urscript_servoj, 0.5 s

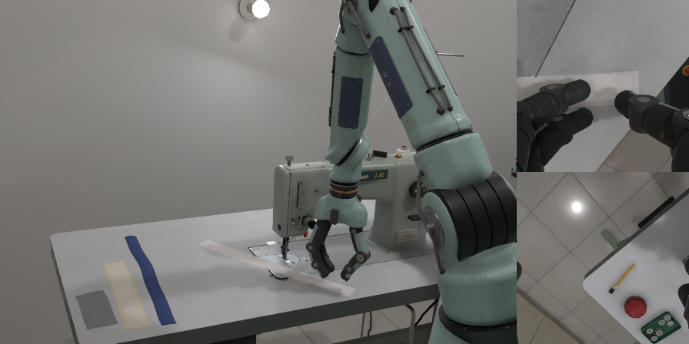R joints -34 45 -2 76 -40 84 -75, 592 60 1028, 0 0 -100, 0 100 0, 152, tips 0 -92 177, 15 90 178, -15 90 178. L joints 31 18 -12 131 -38 24 61, 341 491 807, 0 0 -100, -15 -99 0, 22, tips 0 23 177, 15 -21 178, -15 -21 178. Torso joints 477. Camera -909 211 1427, 89 34 -30, 37 -93 4
servoj([-0.5961, 0.7776, -0.0385, 1.3309, -0.7069, 1.4682, -1.3080]) # right
rq_move(0) # right
set_thumb([0.000, -0.092, 0.177]) # right
set_index([0.015, 0.090, 0.178]) # right
set_middle([-0.015, 0.090, 0.178]) # right
servoj([0.5390, 0.3068, -0.2162, 2.2857, -0.6556, 0.4237, 1.0680]) # left
rq_move(218) # left
set_thumb([0.000, 0.023, 0.177]) # left
set_index([0.015, -0.021, 0.178]) # left
set_middle([-0.015, -0.021, 0.178]) # left
set_torso([0.477])

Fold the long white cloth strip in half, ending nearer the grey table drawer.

servoj([0.5341, 0.3260, -0.2270, 2.2868, -0.6601, 0.3944, 1.0884]) # left
